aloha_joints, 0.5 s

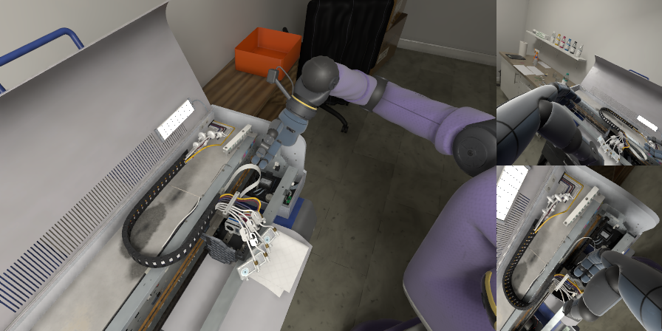R joints 8 75 25 120 84 -88 162, 451 -439 105, 78 51 -36, -14 -42 -90, 44, tips 17 10 105, 26 70 106, 7 70 106. L joints 87 30 -38 133 -117 89 -59, 395 32 274, 10 -88 -46, -99 -13 4, 83, tips 17 11 104, 26 -92 107, 7 -92 107. Torso joints 371. Camera 642 16 585, -23 -65 -72, -94 33 0
[1.511, 0.515, -0.662, 2.326, -2.049, 1.549, -1.023, 1.00, 0.017, 0.011, 0.104, 0.026, -0.092, 0.107, 0.007, -0.092, 0.107, 0.131, 1.317, 0.436, 2.094, 1.468, -1.527, 2.836, 0.54, 0.017, 0.010, 0.105, 0.026, 0.070, 0.106, 0.007, 0.070, 0.106, 0.371]

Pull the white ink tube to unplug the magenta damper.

[1.511, 0.515, -0.661, 2.326, -2.049, 1.549, -1.023, 1.00, 0.017, 0.011, 0.104, 0.026, -0.092, 0.107, 0.007, -0.092, 0.107, 0.136, 1.321, 0.440, 2.100, 1.457, -1.526, 2.835, 0.54, 0.017, 0.010, 0.105, 0.026, 0.070, 0.106, 0.007, 0.070, 0.106, 0.371]
